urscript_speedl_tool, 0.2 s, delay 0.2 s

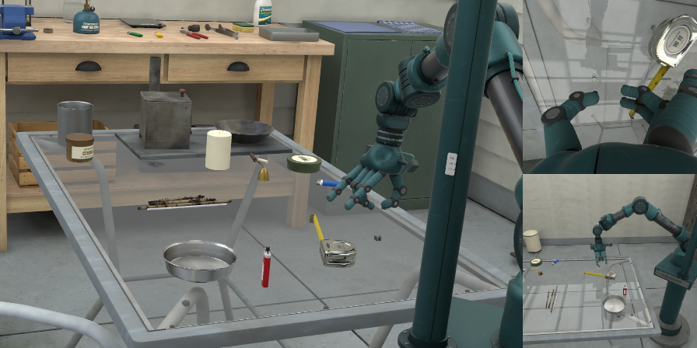R 304 618 1837, -9 99 -12, -87 -14 -47, 30, tips 0 -25 128, 35 102 129, 12 23 131, -12 23 131, -35 103 129. Camera 703, 2 29 96, 100 -8 0

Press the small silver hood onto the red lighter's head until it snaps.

speedl(in_tool([-0.008, -0.032, 0.052, 0.12, -0.07, -0.11]), a=5)
rq_move(194)
set_thumb([0.000, 0.000, 0.000])
set_index([0.000, 0.000, 0.000])
set_middle([0.000, 0.000, 0.000])
set_ring([0.000, 0.000, 0.000])
set_little([0.000, 0.000, 0.000])
